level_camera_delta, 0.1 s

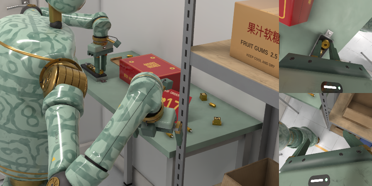R 59 601 1078, 18 84 51, 94 0 -33, 110. L -157 732 1906, -2 100 0, -66 -1 -75, 25. Base. Camera 1581, 1 40 91, 100 -2 0

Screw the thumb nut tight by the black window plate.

R500500501 L499501500498557500475 B500500500
